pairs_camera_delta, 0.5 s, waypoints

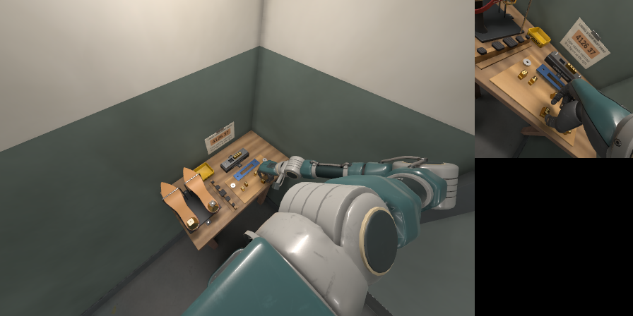R 136 103 809, 0 56 83, -77 -53 36, 13, tips 15 27 124, 15 67 126, 6 43 74, -10 40 66, -21 39 60. Base. Head -42 55. Camera 1581, 0 -57 -82

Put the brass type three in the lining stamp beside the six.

position x=-1 y=+10 z=+18 rotation rx=-0.4 ry=-0.8 rz=-0.9 grip=-1 thumb thumb_x=+0 thumb_y=+0 thumb_z=+0 index index_x=+0 index_y=+0 index_z=+0 middle middle_x=+0 middle_y=+0 middle_z=+0 ring ring_x=+0 ring_y=+0 ring_z=+0 little little_x=+0 little_y=+0 little_z=+0 | base forward=+0 left=+0 turn_left=+0.0
